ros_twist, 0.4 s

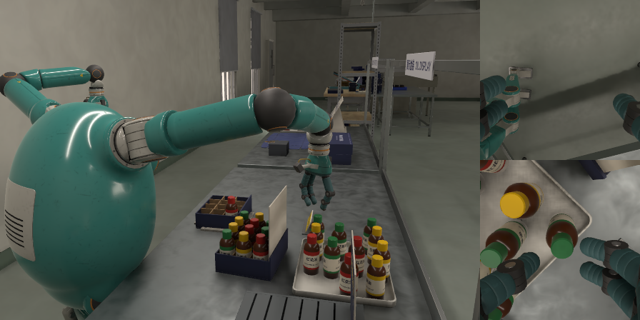R 430 -474 154, 0 0 -100, 29 96 0, 33, tips 0 -26 145, 12 25 146, -12 24 146. L 296 483 287, 0 0 -100, 100 9 0, 90, tips 0 54 146, 12 -53 147, -12 -53 147. Base. Camera -538 -1036 558, 72 65 -24, 66 -75 -2

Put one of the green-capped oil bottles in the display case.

right_twist: {linear: {x: 0.002, y: -0.007, z: -0.041}, angular: {x: 0.00, y: 0.00, z: 0.00}}
right_gripper: {position: 0.034}
right_thumb: {thumb_x: 0.000, thumb_y: 0.000, thumb_z: 0.000}
right_index: {index_x: 0.000, index_y: 0.000, index_z: 0.000}
right_middle: {middle_x: 0.000, middle_y: 0.000, middle_z: 0.000}
left_twist: {linear: {x: 0.000, y: 0.000, z: 0.000}, angular: {x: 0.00, y: 0.00, z: 0.00}}
left_gripper: {position: 0.090}
left_thumb: {thumb_x: 0.000, thumb_y: 0.000, thumb_z: 0.000}
left_index: {index_x: 0.000, index_y: 0.000, index_z: 0.000}
left_middle: {middle_x: 0.000, middle_y: 0.000, middle_z: 0.000}
cmd_vel: {linear: {x: 0.000, y: 0.000}, angular: {z: 0.000}}
